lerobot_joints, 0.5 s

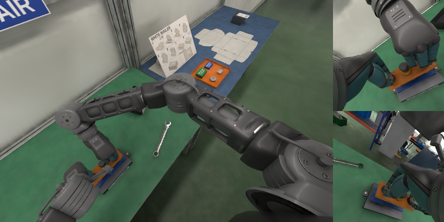R joints 79 16 -90 68 113 -102 -119, 485 -55 121, 0 0 -100, -99 12 0, 5, tips 15 32 125, 15 61 126, 6 44 74, -10 40 66. L joints 66 35 -84 118 32 -89 84, 485 54 122, 0 1 -100, -100 -4 0, 6, tips 15 -32 125, 15 -62 126, 6 -44 74, -10 -40 66. Torso joints 400. Base. Camera 204 -55 702, 35 -43 -83, -78 -63 0
{"right_j1.pos": 79.1, "right_j2.pos": 16.4, "right_j3.pos": -90.2, "right_j4.pos": 68.4, "right_j5.pos": 113.4, "right_j6.pos": -102.0, "right_j7.pos": -119.1, "right_grip.pos": 6, "right_thumb_x.pos": 14.9, "right_thumb_y.pos": 32.1, "right_thumb_z.pos": 125.5, "right_index_x.pos": 15.3, "right_index_y.pos": 61.3, "right_index_z.pos": 125.8, "right_middle_x.pos": 6.4, "right_middle_y.pos": 43.6, "right_middle_z.pos": 73.9, "right_ring_x.pos": -10.0, "right_ring_y.pos": 40.1, "right_ring_z.pos": 65.9, "left_j1.pos": 66.3, "left_j2.pos": 34.7, "left_j3.pos": -83.7, "left_j4.pos": 118.3, "left_j5.pos": 32.5, "left_j6.pos": -88.9, "left_j7.pos": 83.8, "left_grip.pos": 6, "left_thumb_x.pos": 14.7, "left_thumb_y.pos": -31.8, "left_thumb_z.pos": 125.2, "left_index_x.pos": 15.3, "left_index_y.pos": -61.5, "left_index_z.pos": 125.7, "left_middle_x.pos": 6.3, "left_middle_y.pos": -43.6, "left_middle_z.pos": 73.9, "left_ring_x.pos": -9.9, "left_ring_y.pos": -40.2, "left_ring_z.pos": 65.6, "t1.pos": 399.9, "forward.pos": 0.0, "left.pos": 0.0, "turn_left.pos": 0.0}

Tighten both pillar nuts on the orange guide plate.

{"right_j1.pos": 76.4, "right_j2.pos": 28.6, "right_j3.pos": -86.8, "right_j4.pos": 81.0, "right_j5.pos": 115.5, "right_j6.pos": -81.3, "right_j7.pos": -87.5, "right_grip.pos": 0, "right_thumb_x.pos": 17.4, "right_thumb_y.pos": 51.6, "right_thumb_z.pos": 118.7, "right_index_x.pos": 18.5, "right_index_y.pos": 43.7, "right_index_z.pos": 119.6, "right_middle_x.pos": 6.4, "right_middle_y.pos": 43.7, "right_middle_z.pos": 69.8, "right_ring_x.pos": -10.0, "right_ring_y.pos": 40.1, "right_ring_z.pos": 61.3, "left_j1.pos": 70.0, "left_j2.pos": 44.5, "left_j3.pos": -85.5, "left_j4.pos": 117.7, "left_j5.pos": 48.3, "left_j6.pos": -59.3, "left_j7.pos": 42.8, "left_grip.pos": 0, "left_thumb_x.pos": 15.9, "left_thumb_y.pos": -51.8, "left_thumb_z.pos": 117.7, "left_index_x.pos": 17.8, "left_index_y.pos": -44.7, "left_index_z.pos": 119.4, "left_middle_x.pos": 6.3, "left_middle_y.pos": -43.6, "left_middle_z.pos": 70.9, "left_ring_x.pos": -9.9, "left_ring_y.pos": -40.2, "left_ring_z.pos": 62.6, "t1.pos": 398.9, "forward.pos": 0.0, "left.pos": 0.1, "turn_left.pos": 0.0}
